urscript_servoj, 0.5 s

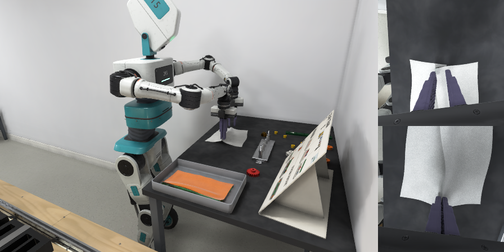R joints 81 0 -92 77 82 -86 -4, 440 68 41, 0 0 -100, 99 -14 0, 2. L joints 99 54 -114 104 -89 71 -36, 452 280 44, 2 0 -100, 100 9 2, 21. Torso joints 395. Base. Camera 658 -1074 538, -32 88 -35, 94 33 -3
servoj([1.4184, -0.0054, -1.6054, 1.3449, 1.4247, -1.5059, -0.0673]) # right
rq_move(250) # right
servoj([1.7324, 0.9508, -1.9983, 1.8214, -1.5617, 1.2463, -0.6339]) # left
rq_move(213) # left
set_torso([0.395])
set_base([0.000, 0.000, 0.0000])

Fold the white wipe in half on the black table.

servoj([1.4846, 0.0041, -1.5724, 1.3540, 1.4839, -1.5540, -0.0754]) # right
rq_move(253) # right
servoj([1.7527, 0.9268, -1.9806, 1.8205, -1.5265, 1.2925, -0.7101]) # left
rq_move(143) # left
set_base([0.000, 0.000, 0.0002])
